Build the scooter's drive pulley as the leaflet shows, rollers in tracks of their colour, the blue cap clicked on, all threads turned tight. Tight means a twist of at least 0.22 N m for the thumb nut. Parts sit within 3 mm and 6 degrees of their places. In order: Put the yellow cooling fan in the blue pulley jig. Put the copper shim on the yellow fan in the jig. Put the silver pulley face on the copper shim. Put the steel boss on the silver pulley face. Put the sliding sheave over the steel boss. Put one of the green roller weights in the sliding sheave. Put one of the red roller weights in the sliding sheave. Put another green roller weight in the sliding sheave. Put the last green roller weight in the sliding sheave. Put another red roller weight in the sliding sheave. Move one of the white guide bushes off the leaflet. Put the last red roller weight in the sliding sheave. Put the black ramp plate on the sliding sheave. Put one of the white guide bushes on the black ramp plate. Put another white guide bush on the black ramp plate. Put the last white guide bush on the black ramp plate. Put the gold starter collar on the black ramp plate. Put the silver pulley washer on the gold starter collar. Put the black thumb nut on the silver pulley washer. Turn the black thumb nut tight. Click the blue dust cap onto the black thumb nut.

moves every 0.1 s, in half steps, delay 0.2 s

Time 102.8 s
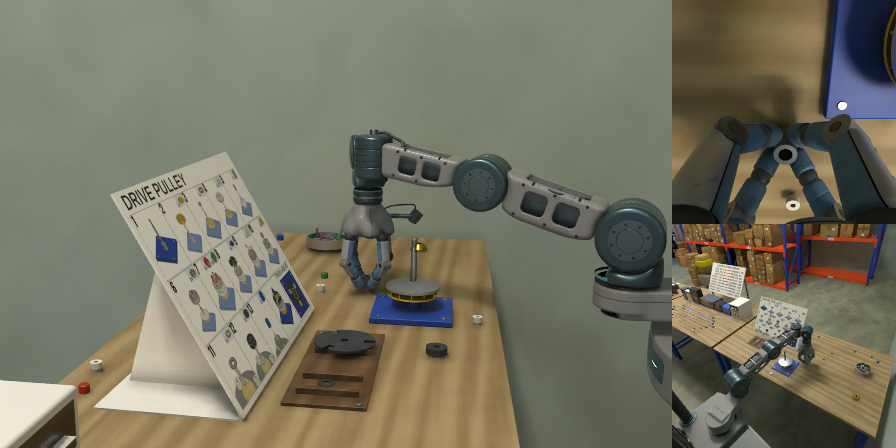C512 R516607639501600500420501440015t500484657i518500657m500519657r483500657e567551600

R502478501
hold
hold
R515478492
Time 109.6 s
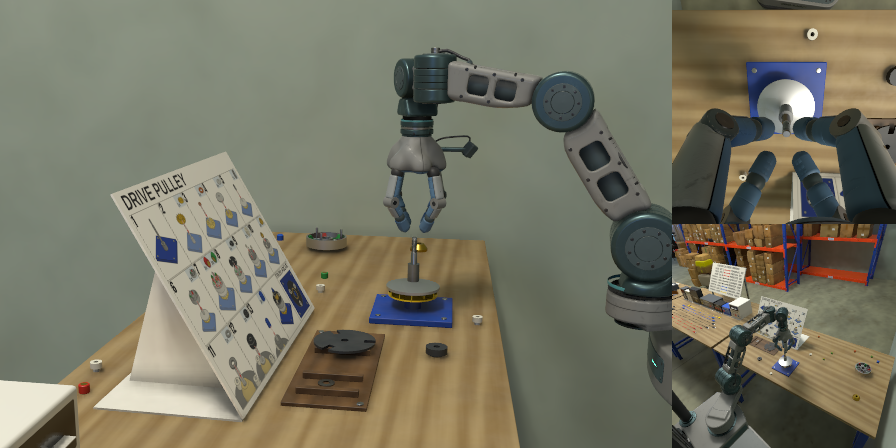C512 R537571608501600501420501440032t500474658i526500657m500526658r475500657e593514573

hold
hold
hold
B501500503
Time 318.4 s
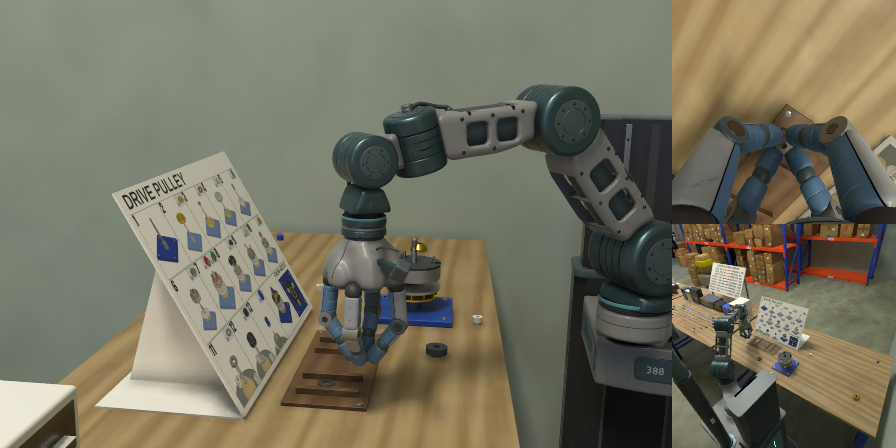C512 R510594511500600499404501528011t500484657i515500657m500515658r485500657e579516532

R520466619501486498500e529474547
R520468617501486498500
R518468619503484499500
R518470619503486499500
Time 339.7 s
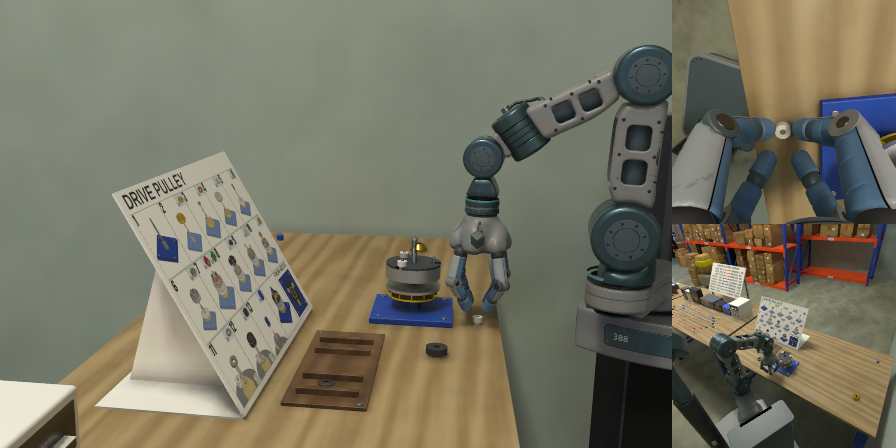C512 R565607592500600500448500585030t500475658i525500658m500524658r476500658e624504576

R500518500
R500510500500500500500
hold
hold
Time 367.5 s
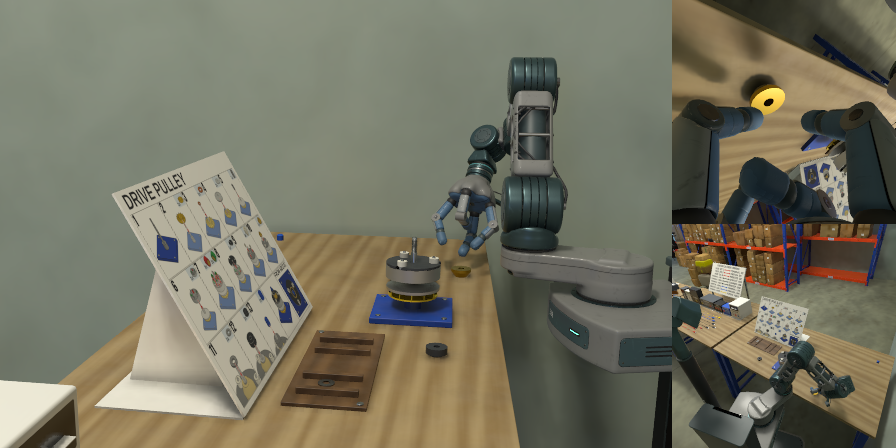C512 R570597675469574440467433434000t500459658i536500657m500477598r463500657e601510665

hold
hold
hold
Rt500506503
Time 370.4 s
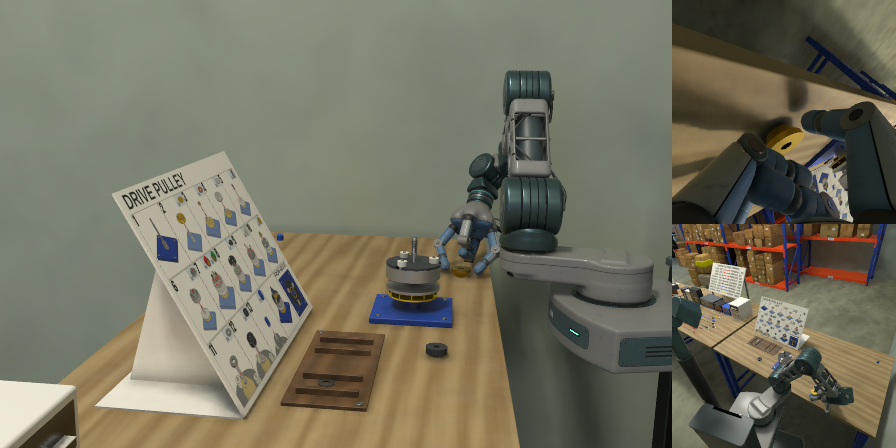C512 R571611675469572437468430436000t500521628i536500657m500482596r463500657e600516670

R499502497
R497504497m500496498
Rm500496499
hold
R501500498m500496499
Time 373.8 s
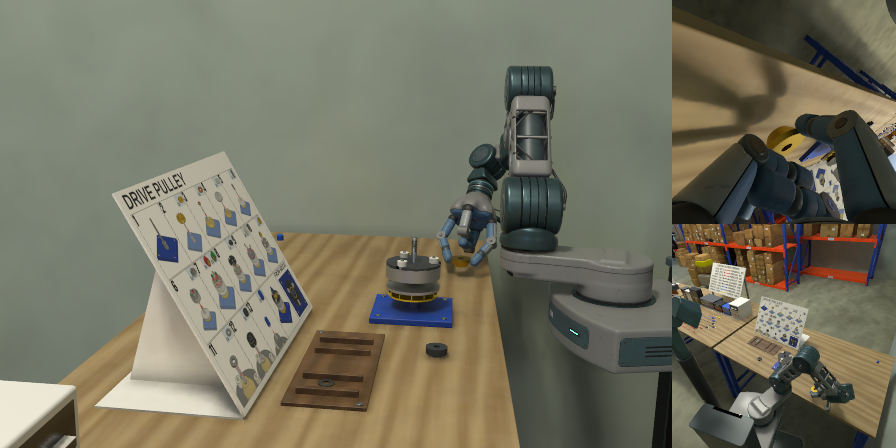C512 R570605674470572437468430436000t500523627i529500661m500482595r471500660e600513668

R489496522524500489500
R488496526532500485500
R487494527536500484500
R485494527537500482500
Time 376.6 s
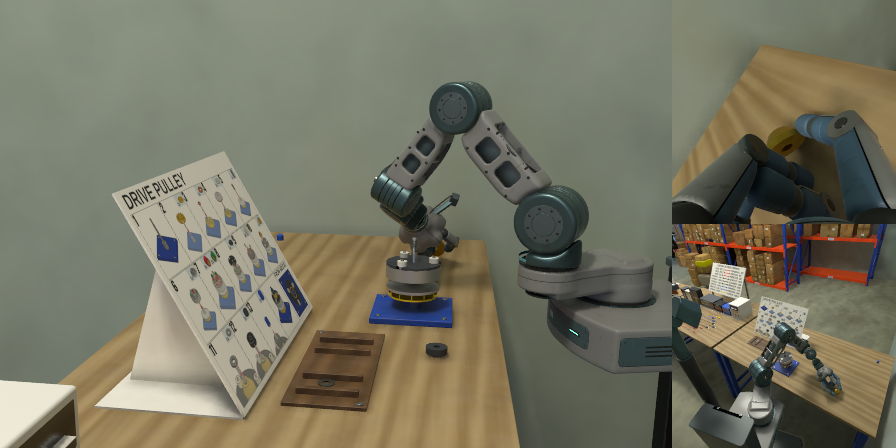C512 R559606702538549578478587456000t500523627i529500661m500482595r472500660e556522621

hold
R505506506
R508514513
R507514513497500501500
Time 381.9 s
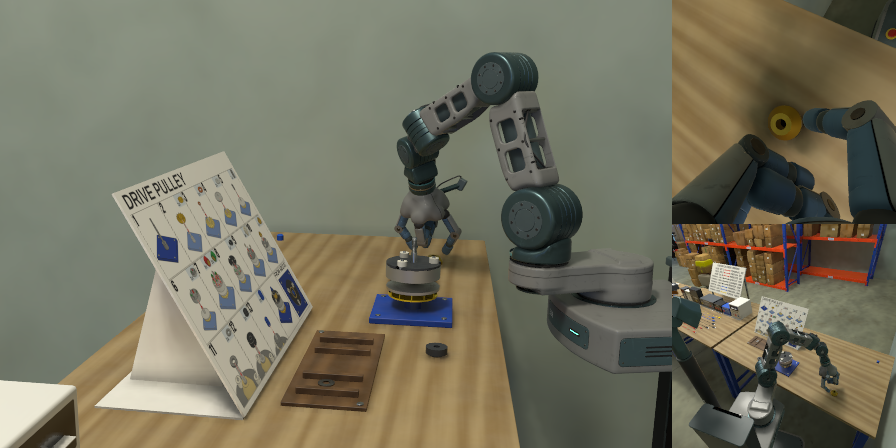C512 R554603696513594531462533414000t500523627i539500658m500482594r462500658e581506625

R502476526464468510500
R504484520473474506500
R503492511482484503500
hold
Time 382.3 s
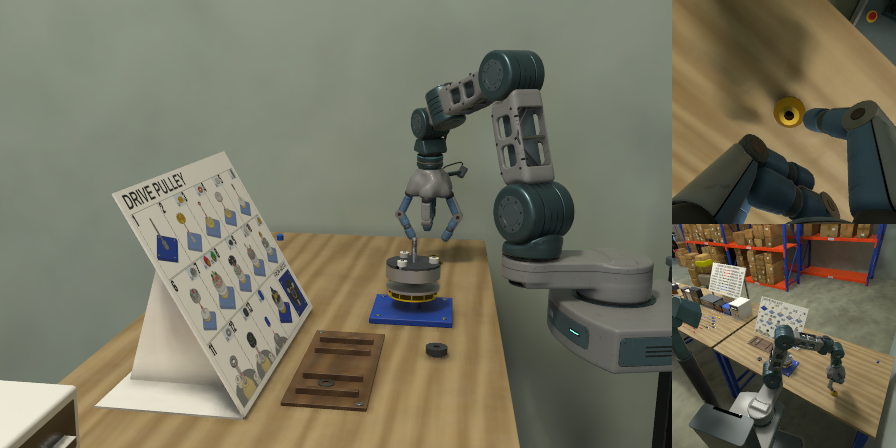C512 R554597700501600506480506402000t500523627i539500658m500482594r461500658e583506637

R499500502497498501500
hold
hold
Rt500492509i491500500m500505530r508500500
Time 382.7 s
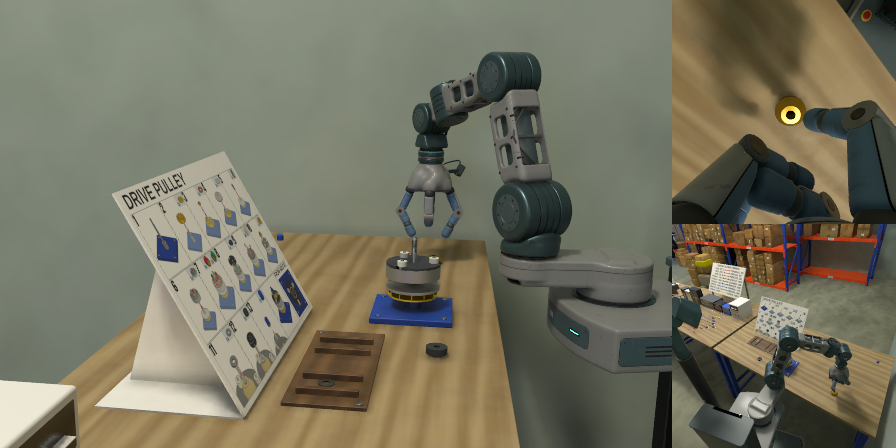C512 R554596701500600500486500401000t500523627i539500658m500482594r461500658e583507640

Rt500459526i503500500m500555563r496500500
Rt500433528i517500500m500564561r483500500
Rt500427516i526500501m500576552r474500501
Rt500446505i534500500m500571518r466500500
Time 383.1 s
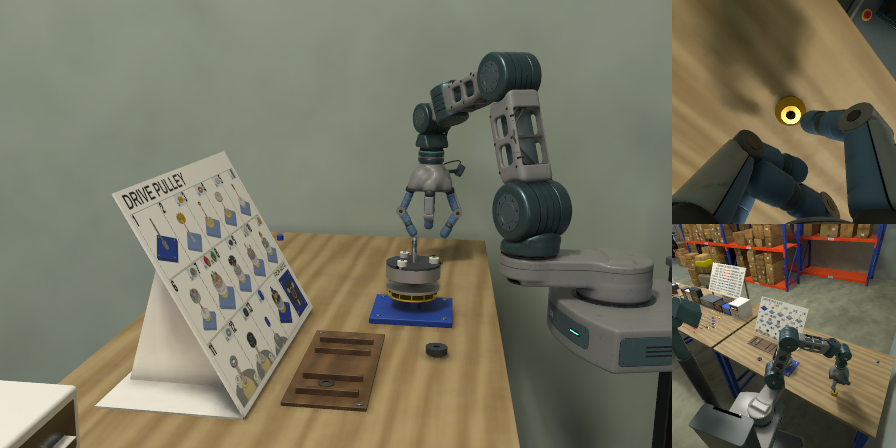C512 R555597701500600500486500401000t500494649i538500658m500488619r462500658e584507640

Rt500455501i540500499m500555504r461500499
Rt500470500i530500500m500538501r470500500
hold
Rt500491498i509500499m500511498r490500499
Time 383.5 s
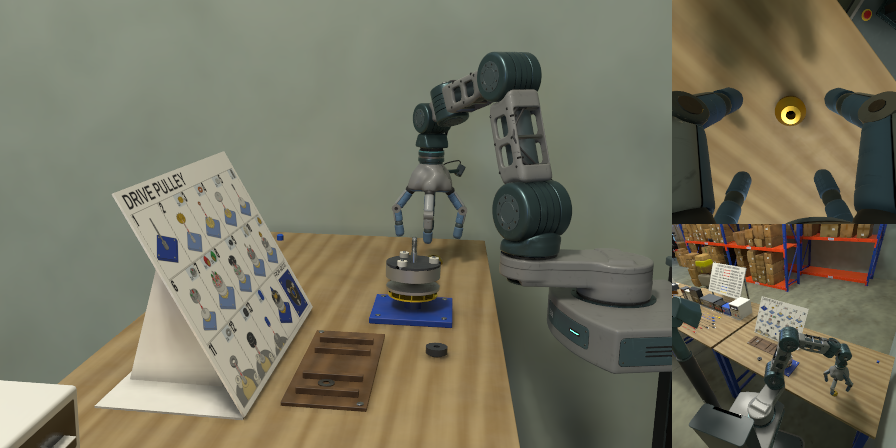C512 R555597701500600500485500401137t500421659i579500659m500577659r421500659e584507640

Rt500501499i503500498m500503498r497500498
Rt500514503i490500503m500488504r510500503
Rt500525506i486500505m500486505r514500505
Rt500525504i486500504m500486504r514500504
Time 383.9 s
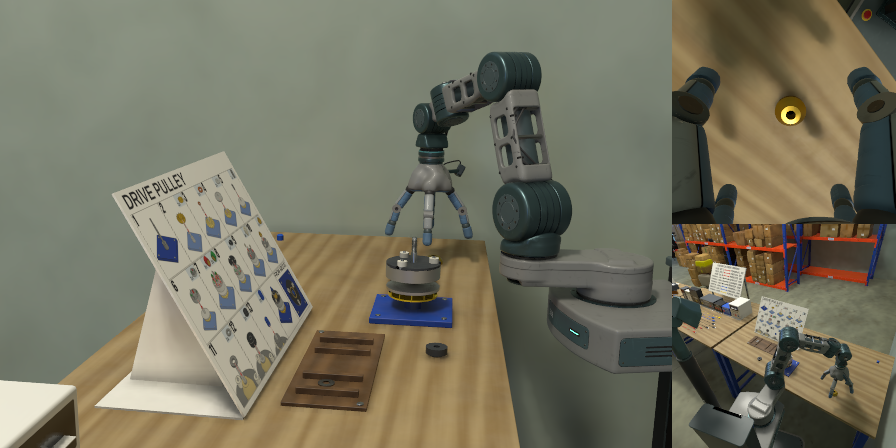C512 R555597701500600500485500401160t500411658i591500658m500591658r409500658e584507640

Rt500525502i487500503m500485503r514500503
Rt500525500m500485503r515500503
Rt500525498i492500501m500485502r515500502
Rt500524495i494500500m500485501r515500501
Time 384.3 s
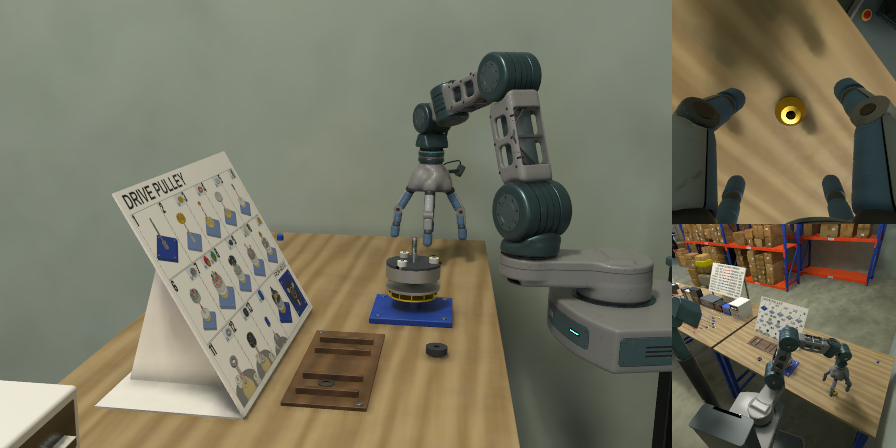C512 R555597701500600500485500401110t500443663i574500663m500572663r426500663e584507640

Rt500518495m500485501r515500501
Ri496500500m500485500r515500500
Ri495500499m500485499r515500499
Rm500486499r515500499
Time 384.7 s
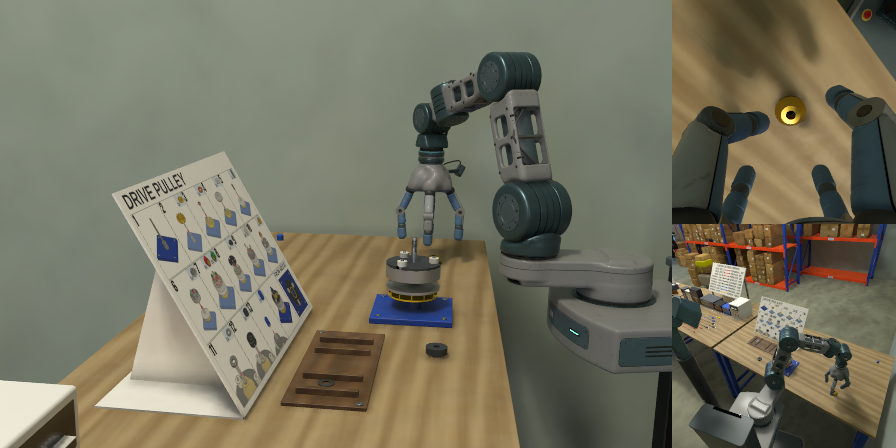C512 R555597701500600500485500401064t500471658i567500663m500555665r444500665e584507640

Ri495500499m500489498r514500498
Ri495500499m500492498r514500497
R500502500i494500499m500494498r514500497
R500506500i495500499m500495498r514500497
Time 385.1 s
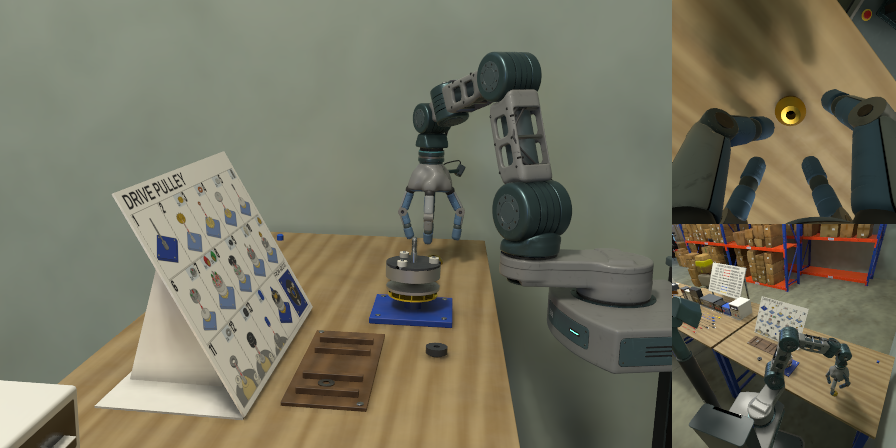C512 R555597701500600500485500401046t500473658i562500662m500539664r462500663e584507640

R500514500i495500499m500495498r512500497
R500520500i495500499m500495498r512500497
R500520500i495500499m500495498
R500516500i495500498m500496497r505500498
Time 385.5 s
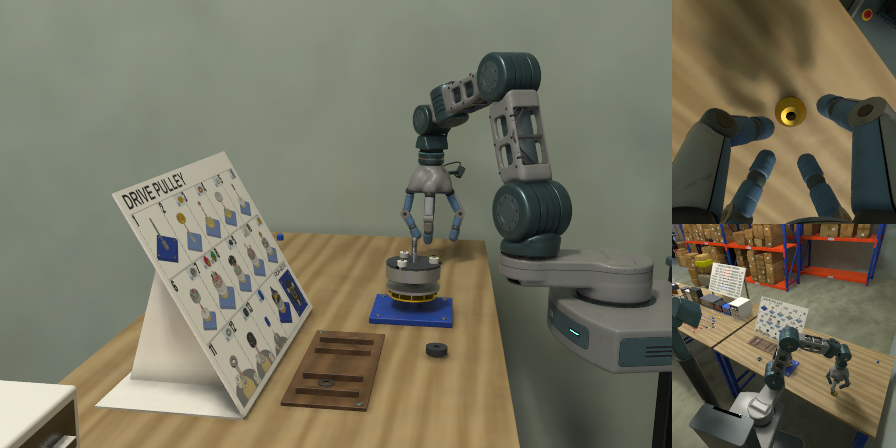C512 R555599701500600500485500401040t500473658i555500661m500533661r477500660e583507641

R500510500i496500499m500496498
Ri496500498m500497498
Ri495500498
hold
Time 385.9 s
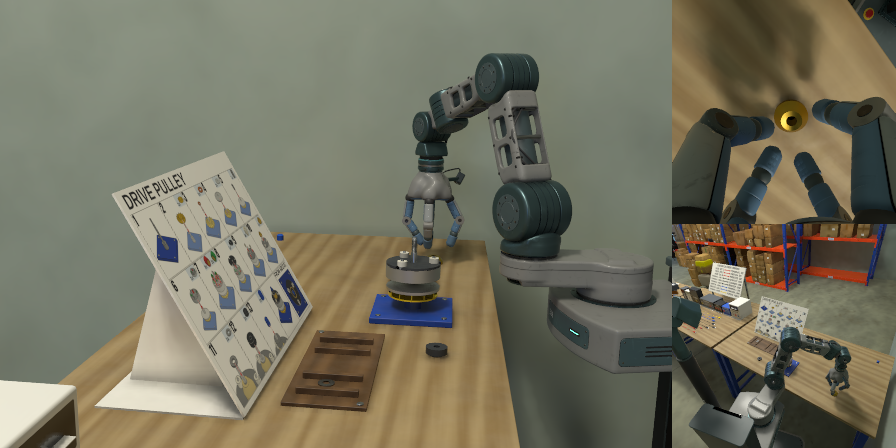C512 R554602701500600500485500401035t500473658i550500660m500528659r484500658e583507641

hold
R499516502
R499530502
R499538502
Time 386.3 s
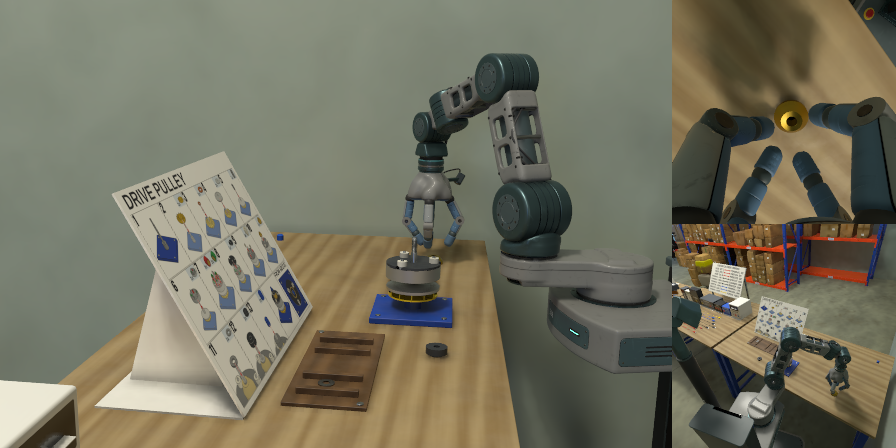C512 R554602701500600500485500401034t500473658i546500658m500526658r484500657e583508642

R500536500
R500530500
R500522500
R507510498
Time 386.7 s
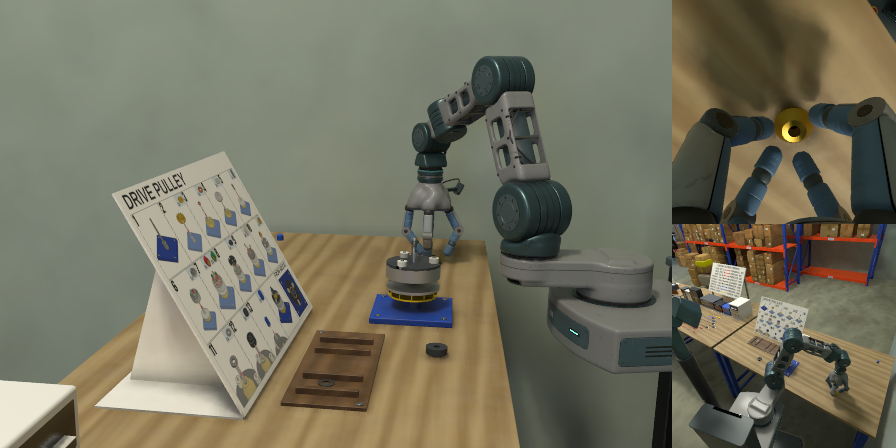C512 R554609701500600500485500401034t500473658i546500658m500526658r484500657e581509645

R518504497
R535500494
R550500493r501500500
R559500493r502500500
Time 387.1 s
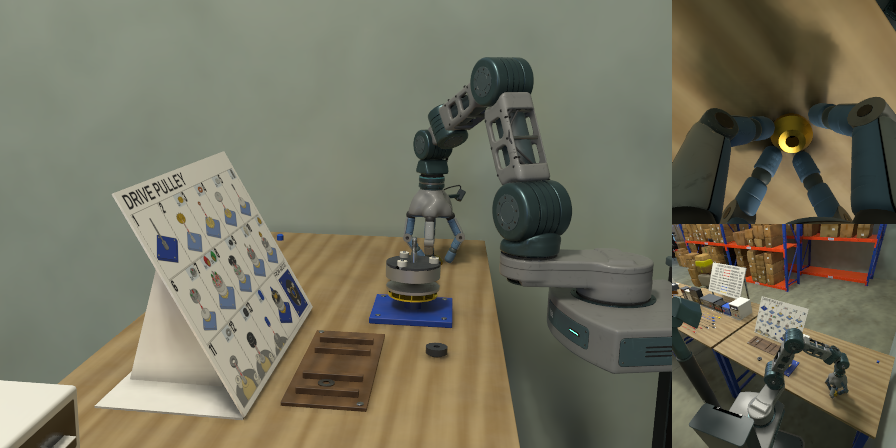C512 R557612701500600500486500401034t500473658i546500658m500526658r483500658e582509644

R559500493r503500500
R559500491r503500500
R557500491r503500499
R546500493r501500499
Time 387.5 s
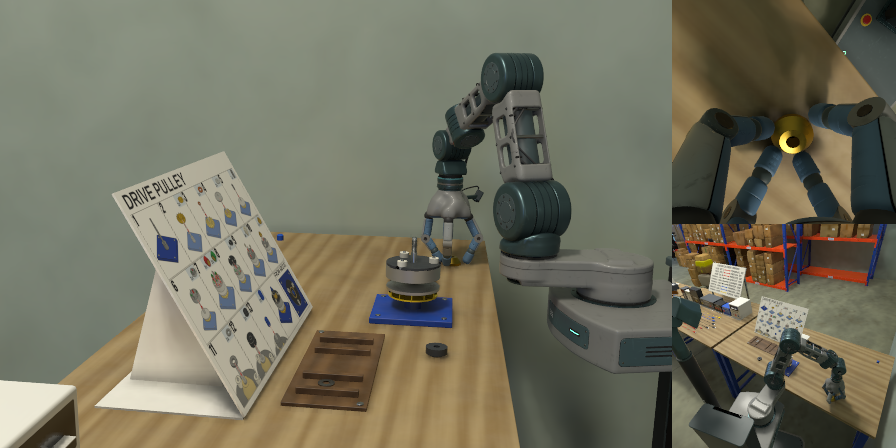C512 R569611699499600500485500401034t500473658i546500658m500526658r485500658e587506641

R533500496r499500499
R517500499r497500499
R506500500r497500500
hold
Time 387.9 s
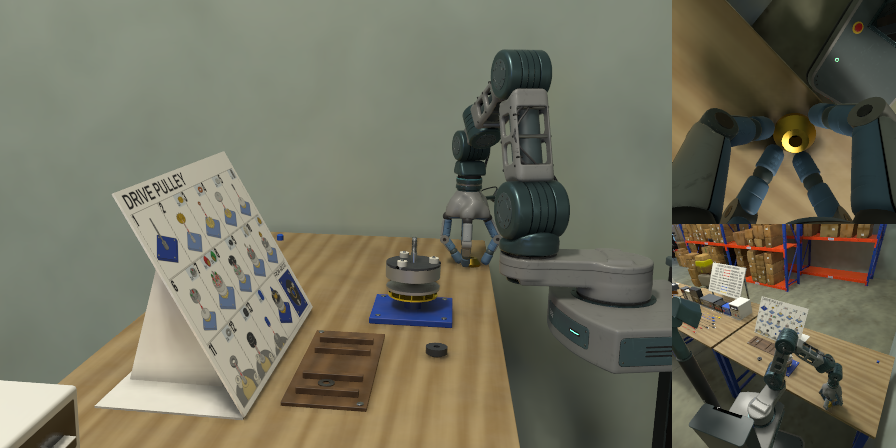C512 R577612698499600500485500401034t500473658i546500658m500526658r485500657e590505640

Rr500500501
hold
R504500499
R513500498m500499499
R522500496r501500500
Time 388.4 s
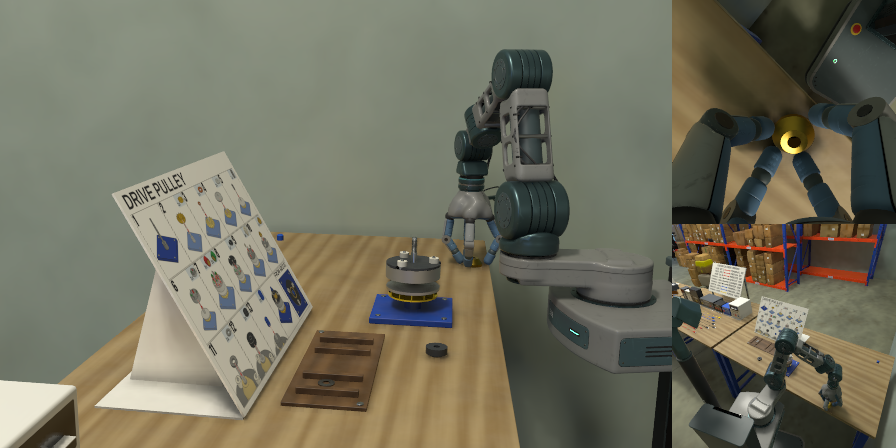C512 R578612698500600500486500401034t500473658i546500658m500526658r484500658e590505640

R524500497
R521500498r503500499
R517500499m500501501r504500499
R513500498502500507500r505500498
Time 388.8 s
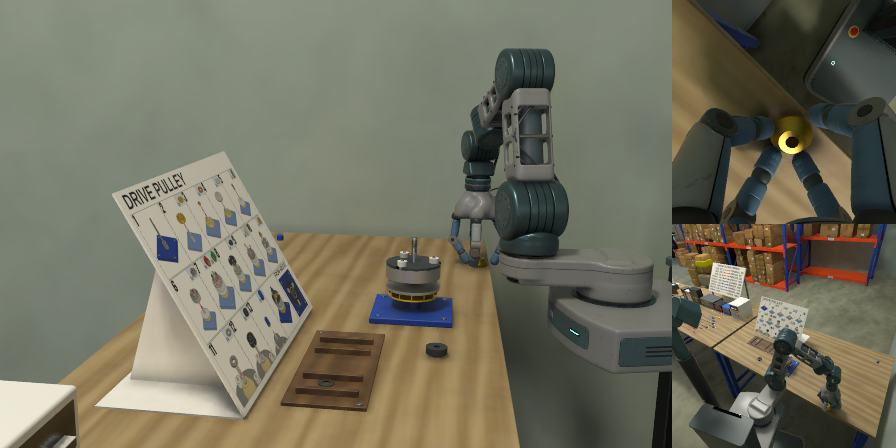C512 R582611697500600500485500401033t500473658i546500658m500526657r483500658e591505639

R511500499504500522500r504500498
R511498499504500535500r502500498
R511500499505500539500r499500499
R509500499505500539500r497500501
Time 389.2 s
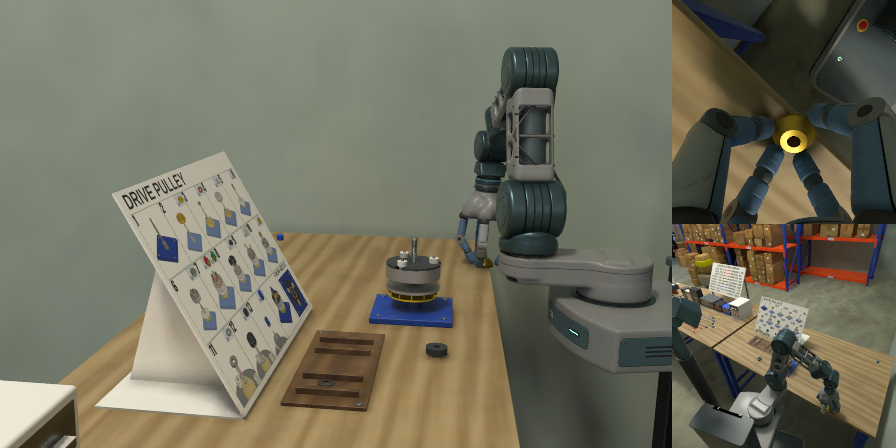C512 R584611697486599502486500401034t500473658i546500658m500527658r487500656e594504638

R507500498505500537500r494500502
R506498500504500533500r497500502e533516516
R504500501504500522500r499500501
R501500496501500509500r501500500
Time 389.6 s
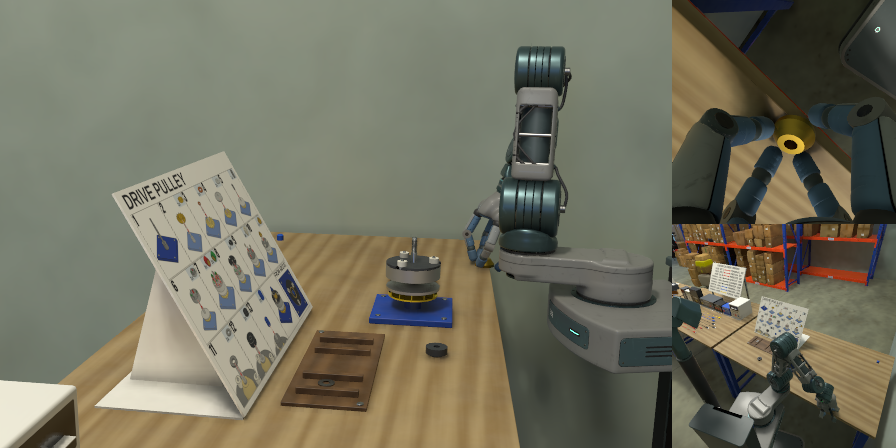C512 R585611697462592506485500401034t500473658i546500658m500527658r483500658e600505641

hold
hold
Rr501500500
hold
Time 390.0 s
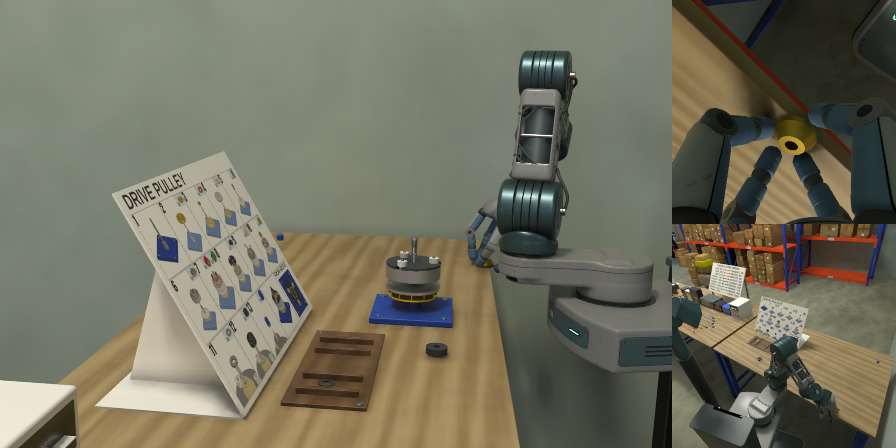C512 R585611697458591506485500401034t500473658i546500658m500527658r483500658e602506642

Ri493500501r509500497
Rr511500496
Ri492500501r511500496
Ri491500500r512500494
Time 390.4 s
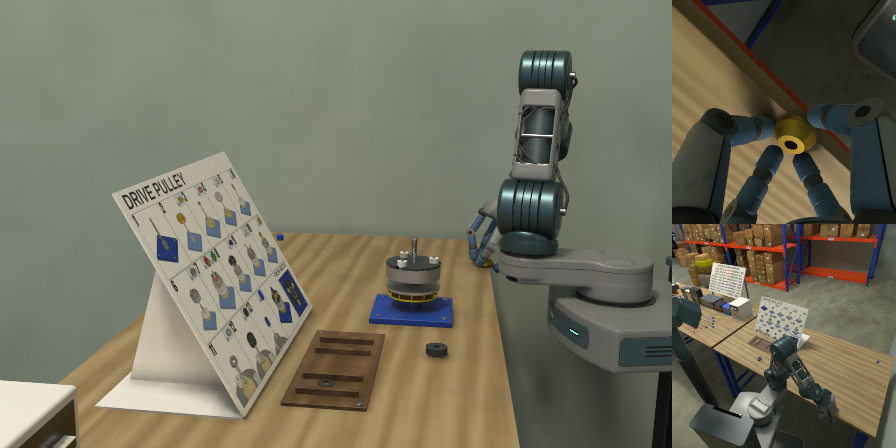C512 R585611697458591506485500401034t500473658i543500659m500527658r488500657e602506641

Ri490500499r512500493
hold
hold
Rr510500495
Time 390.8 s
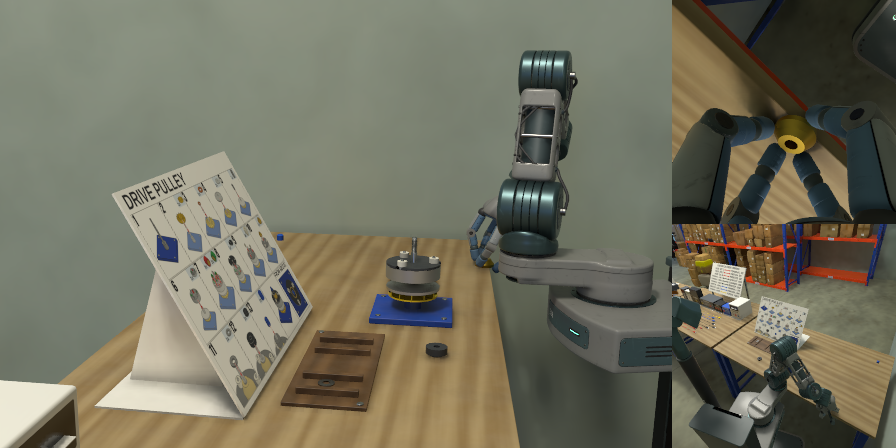C512 R585611697458591506485500401034t500473658i543500660m500527658r490500656e602506641

Rr509500495
R500500500
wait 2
R500496500
R500490500
R500476500
R497464501
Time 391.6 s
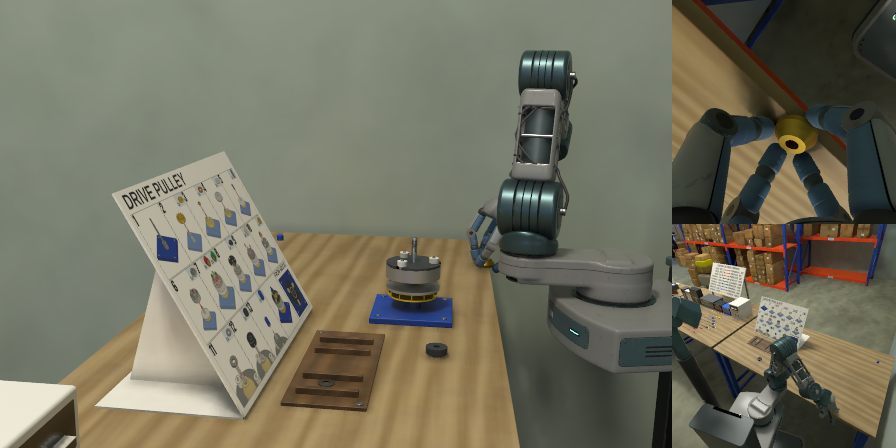C512 R585610697458591506485500401034t500473658i543500660m500527658r490500656e602506641

R478460504
R458466506
R465480504
hold
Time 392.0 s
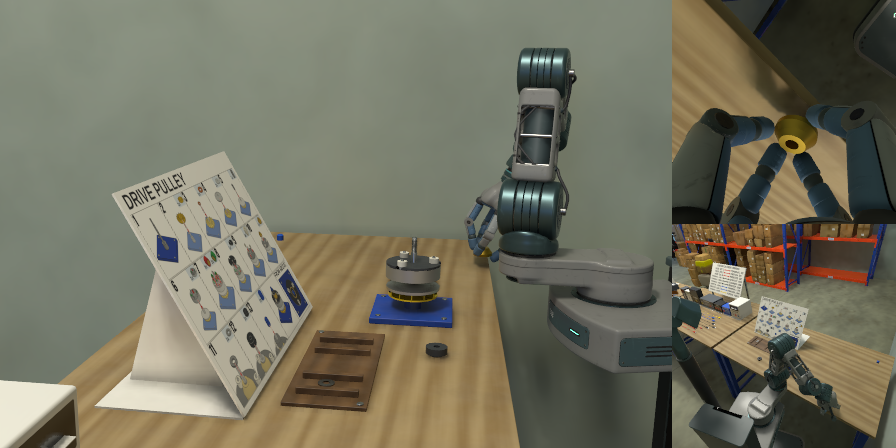C512 R581603698458591506485500401034t500473658i543500660m500527658r490500656e599504637

R498498499
hold
hold
R494494486500504500500
R488486471500508500500
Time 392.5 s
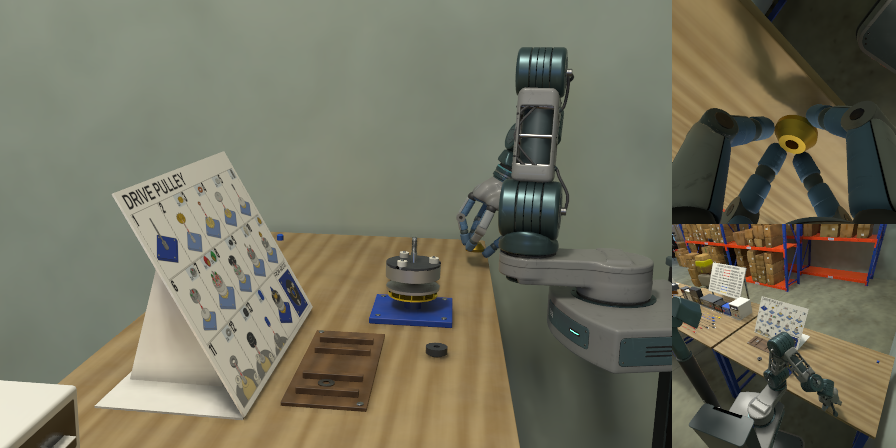C512 R579602698458591506485500401034t500473658i543500660m500527658r490500656e599504637

R479476454500512500500
R472470441500516500500
R468468434500518500500
R468468434498518499500
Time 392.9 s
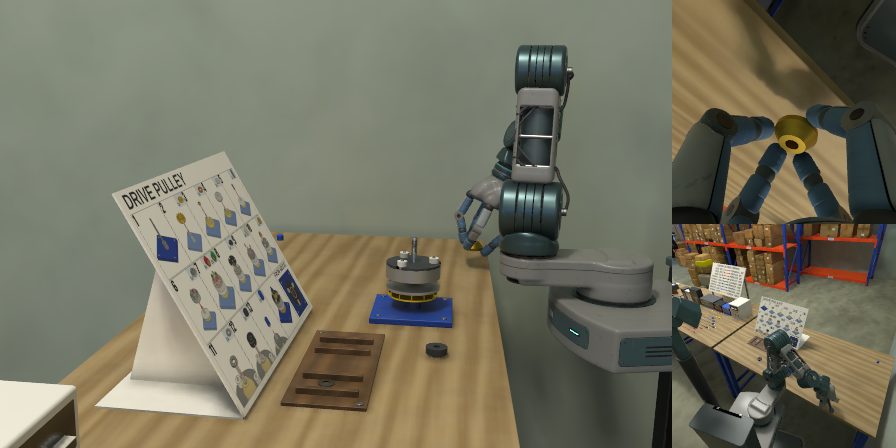C512 R576599691459591509479500402034t500473658i543500660m500527658r490500656e595503624

R470468436498518499500
R470468436498518499500e500504399
R469468432500518500500e510506400
R469468432500518500500
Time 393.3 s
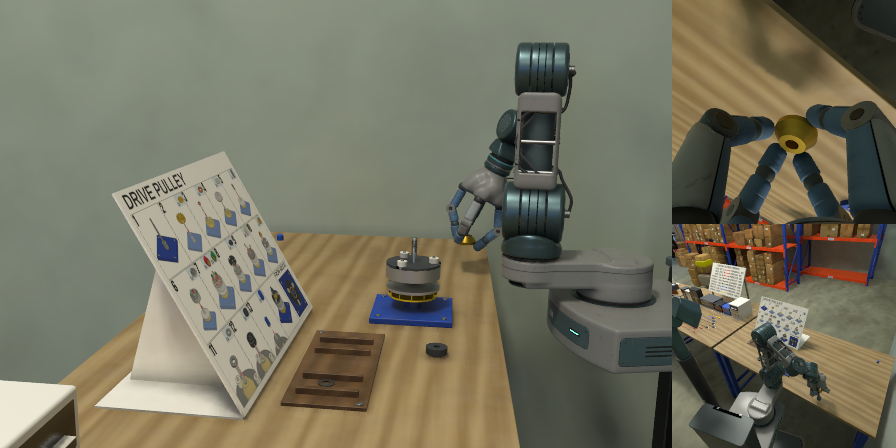C512 R569592677461591515465500406034t500473658i543500660m500527658r490500656e592503603

R468470436498518499500e525508407
R468470436498518499500e539510416
R468470434500518500500e550510421
R468470434501516498500e563508432
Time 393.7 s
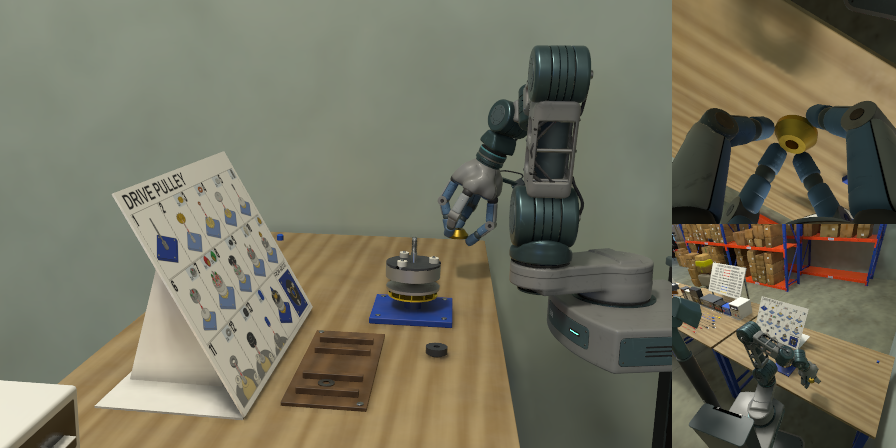C512 R562586664463591520453500412034t500473658i543500660m500527658r490500656e597505583

R466470435501516498500e574508445
R468470434500518500500e579510462
R469472432500518500500
R466472433500518500500
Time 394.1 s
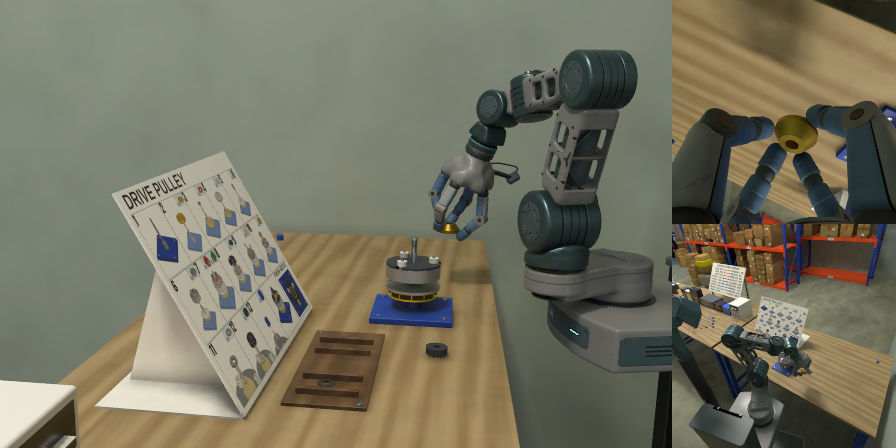C512 R556580650466591525442501418034t500473658i543500660m500527658r490500656e611507571

R466474435500518500500
R466476433498518499500
R467476431501518498500
R467476431501518498500
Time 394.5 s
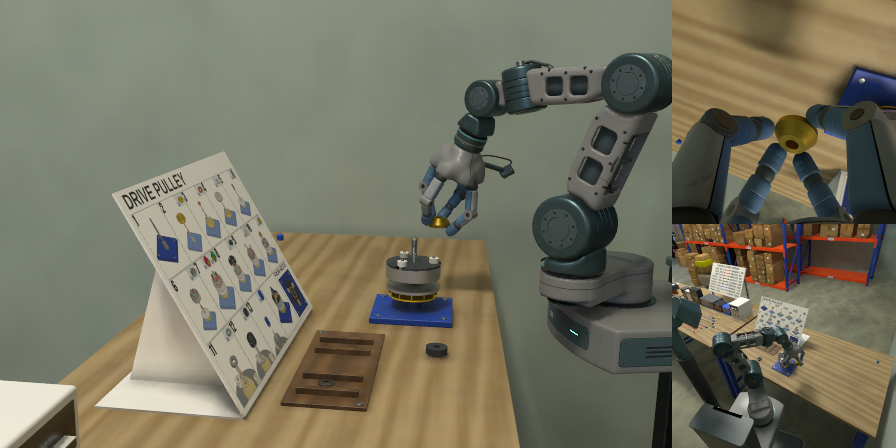C512 R549574636470591529432500427034t500473658i543500660m500527658r490500656e625506573

R466480433500518500500
R466484433500518500500
R467490431500518500500
R468498434500518500500
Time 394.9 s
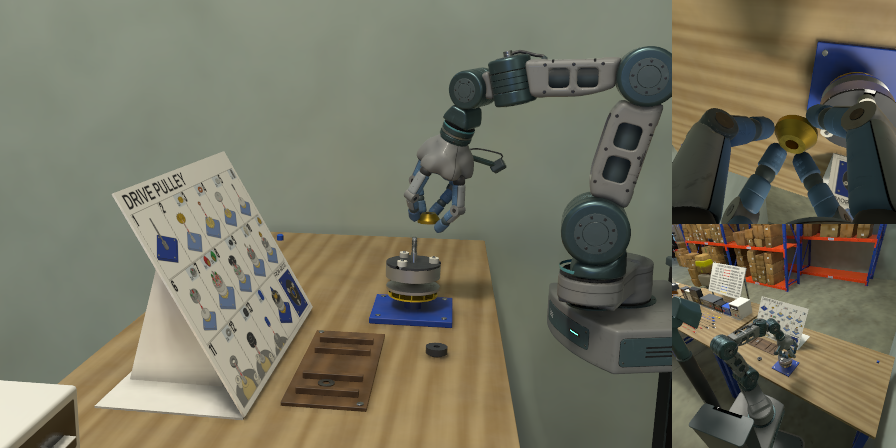C512 R542570622474591532423500437034t500473658i543500660m500527658r490500656e625504579

R476510451500514500500
R484518470500510500500
R493512487
hold
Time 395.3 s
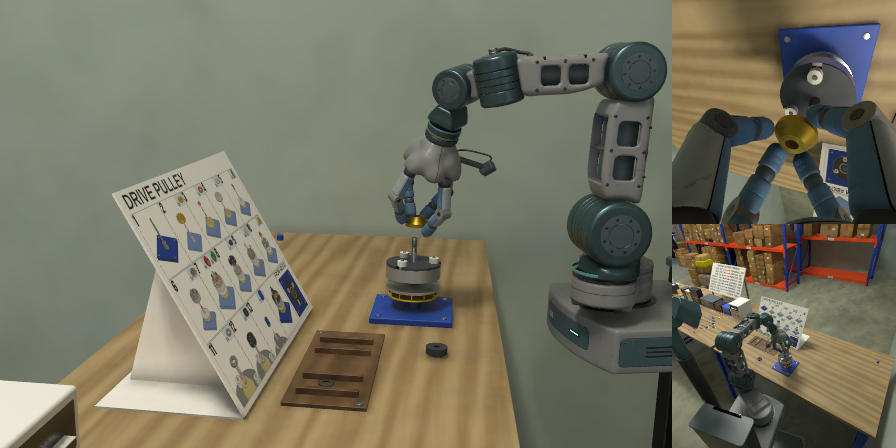C512 R536570610478591535416501446034t500473658i543500660m500527658r490500656e617503579

hold
hold
hold
hold
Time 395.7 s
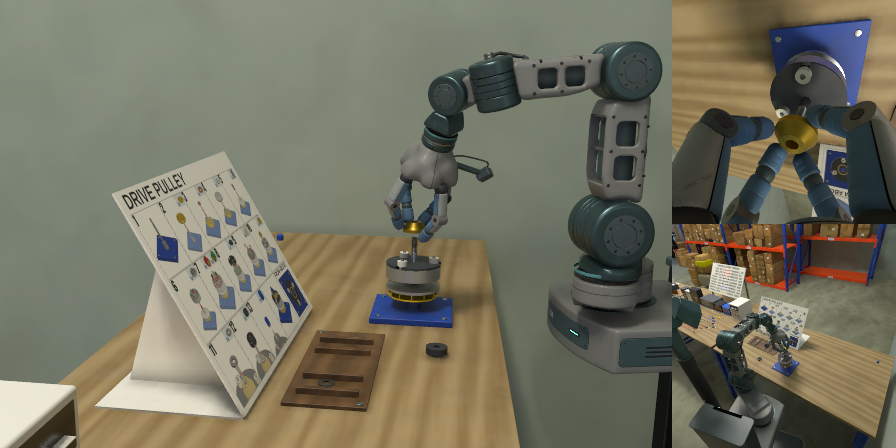C512 R535571609478591535415500447034t500473658i543500660m500527658r490500656e617503579

R500502500501500498500
R500506500
R498508499501500498500
R500510500
R500512500
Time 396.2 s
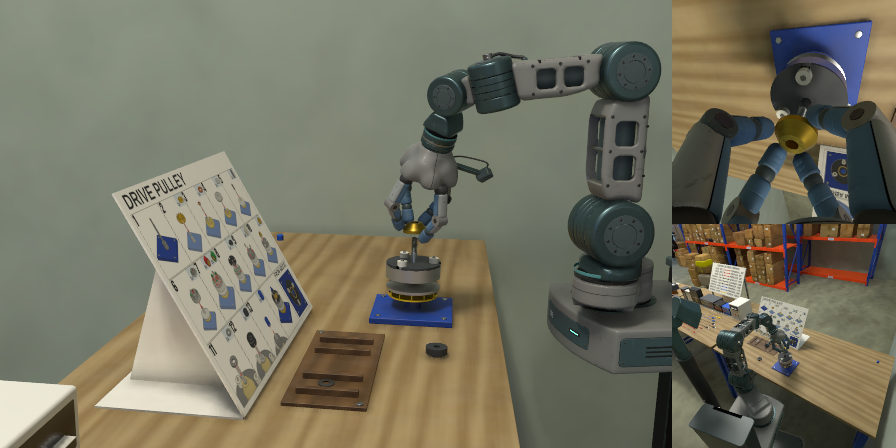C512 R535572609479591536415501447034t500473658i543500660m500527658r490500656e616503579

R500512500
R500510500
R500510500
R502510501
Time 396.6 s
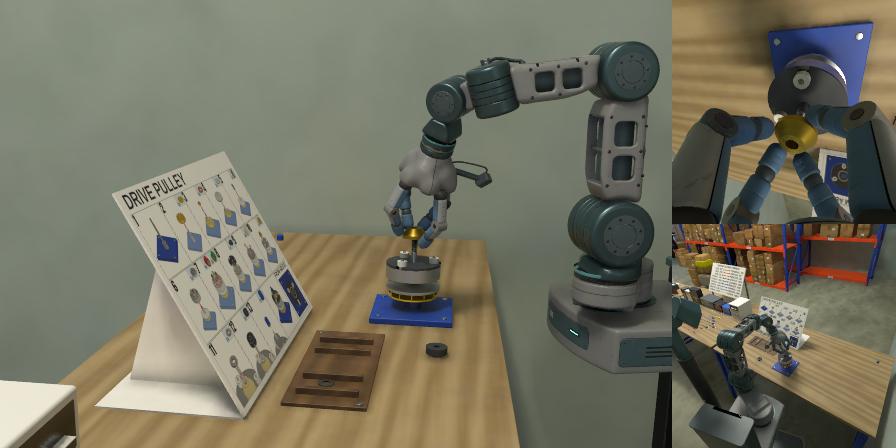C512 R535575609480591536415502447034t500473658i543500660m500527658r490500656e616503579

R500512500
R500510500
R500510500
R502510501
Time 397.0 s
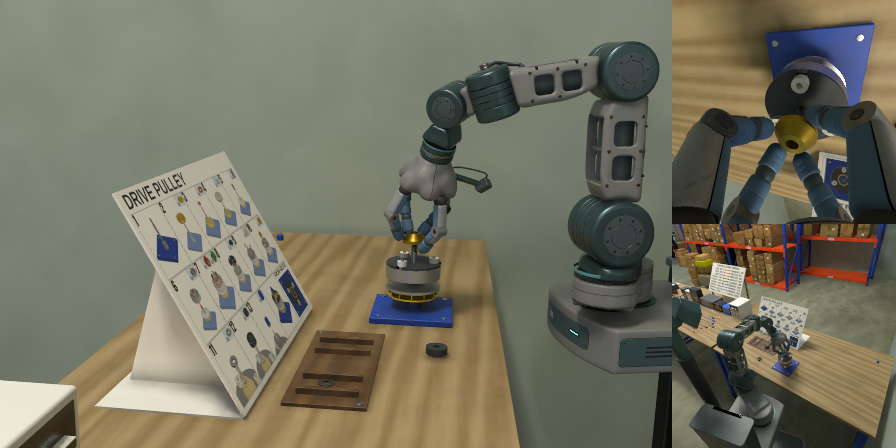C512 R535577609480591536415502447034t500473658i543500660m500527658r490500656e616503579

R500512500
R500512500
R500510500
R500510500
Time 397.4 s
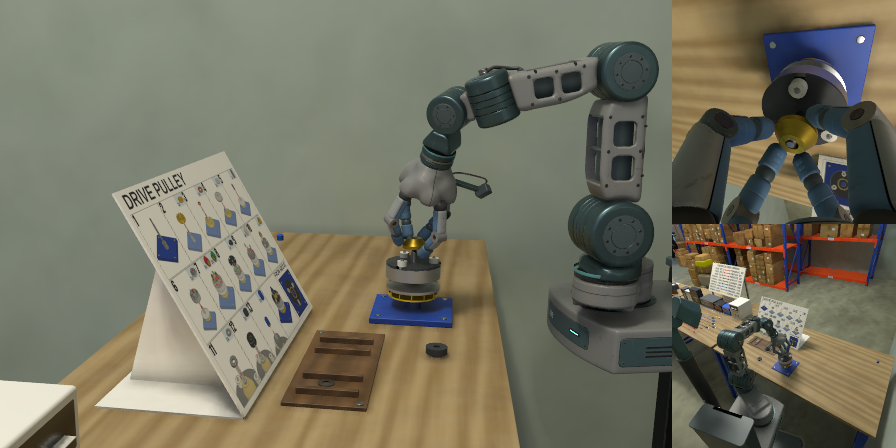C512 R535580609480591536415502447034t500473658i543500660m500527658r490500656e615503579

R500508500
hold
hold
Ri501500500r501500499
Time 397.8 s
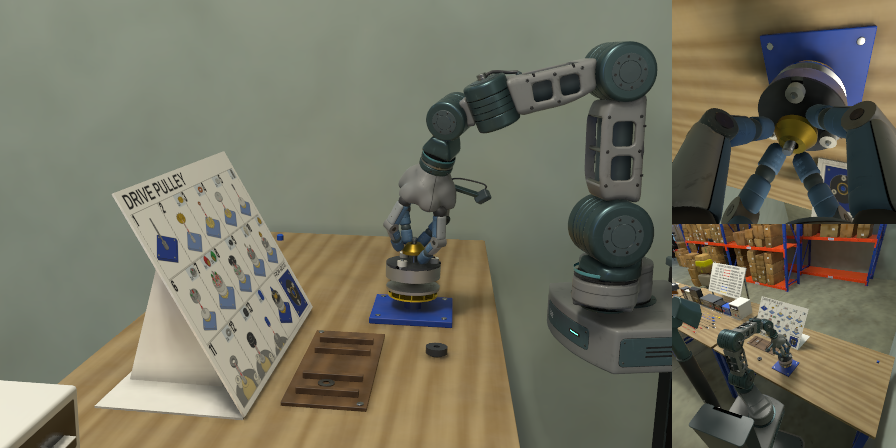C512 R535582609480591536415502447034t500473658i543500660m500527658r490500656e615503579

Ri504500500r494500500
Ri506500500
Ri505500500r494500500
Ri503500500r494500500
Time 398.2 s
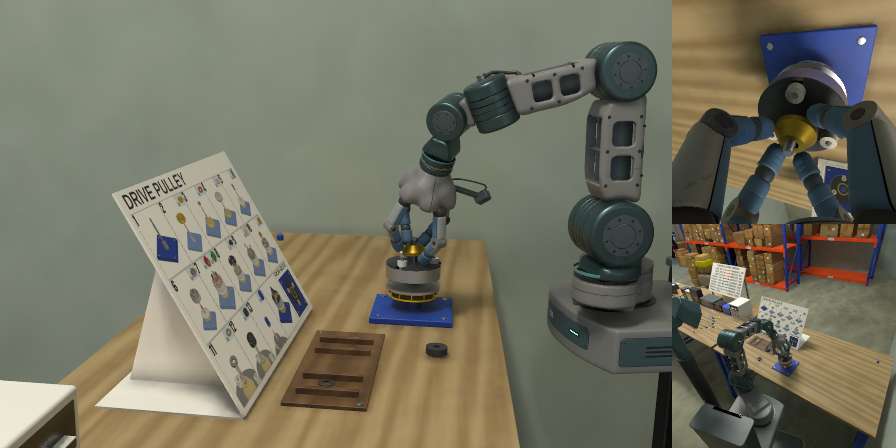C512 R535582609480591536415502447034t500473658i546500660m500527658r488500656e615503579

Ri501500500r497500500
Ri498500500
Ri496500500
Ri494500500
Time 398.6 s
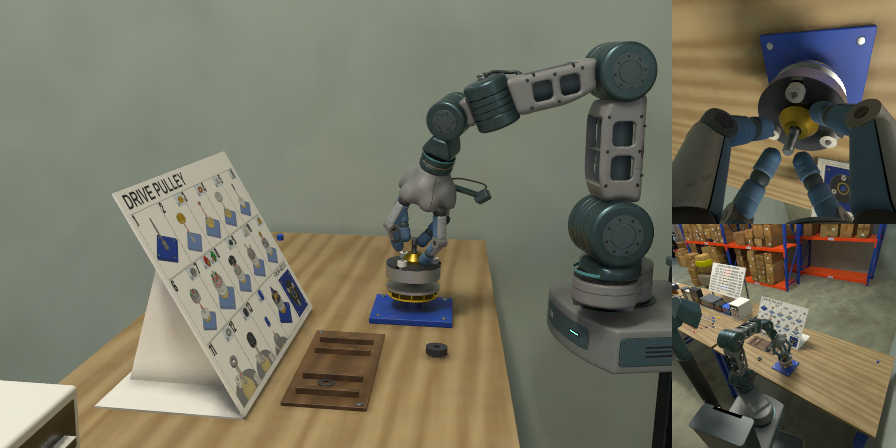C512 R535581609480591536415502447034t500473658i547500660m500527658r482500656e615503579

Ri498500500
Ri501500499
Ri503500499
hold
R500496500i502500499r500500501
R500488500i501500499
R500462500i501500499
